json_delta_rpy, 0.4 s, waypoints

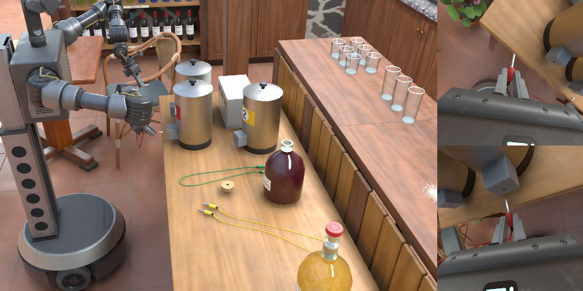R 473 -118 70, 53 25 -81, -8 -94 -34, 13. L 460 241 140, 40 -8 -91, 33 -92 22, 14. Base. Camera 387 -1900 1180, 18 81 -56, 98 -22 0

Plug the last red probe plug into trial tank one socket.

{"right": {"position": {"x": 0.1, "y": 0.6, "z": 0.3}, "rotation": {"roll": -0.1, "pitch": 0.0, "yaw": 0.1}, "grip": 0.00}, "left": {"position": {"x": -0.9, "y": 0.6, "z": -0.3}, "rotation": {"roll": -0.1, "pitch": 0.0, "yaw": 0.0}, "grip": 0.00}}
